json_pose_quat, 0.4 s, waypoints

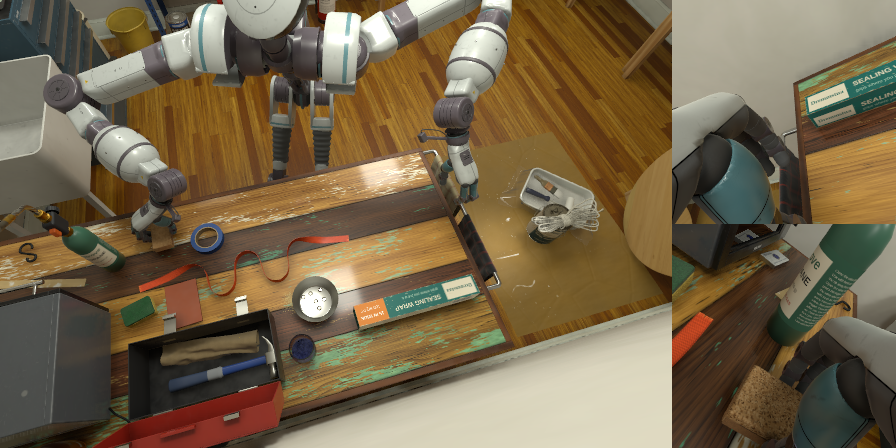R 565 -392 60, 0 -1 -100, 41 -91 1, 57, tips 22 19 153, 30 95 154, 6 96 154. L 395 566 222, 0 0 -100, -79 -61 0, 56, tips 21 -20 153, 30 -96 155, 6 -96 154. Base. Camera 1029 258 1192, -44 -4 -90, -10 100 0
{"right": {"position": [0.565, -0.392, 0.060], "rotation": [0.003, 0.978, 0.208, 0.001], "gripper": 0.057, "thumb": [0.022, 0.019, 0.153], "index": [0.030, 0.095, 0.154], "middle": [0.006, 0.096, 0.154]}, "left": {"position": [0.395, 0.566, 0.222], "rotation": [0.000, 0.897, -0.441, -0.002], "gripper": 0.056, "thumb": [0.021, -0.020, 0.153], "index": [0.030, -0.096, 0.155], "middle": [0.006, -0.096, 0.154]}, "base": [0.000, 0.000, 0.000]}

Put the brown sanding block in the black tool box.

{"right": {"position": [0.596, -0.355, 0.119], "rotation": [0.000, 0.977, 0.215, -0.001], "gripper": 0.042, "thumb": [0.023, 0.037, 0.150], "index": [0.030, 0.083, 0.153], "middle": [0.006, 0.089, 0.153]}}
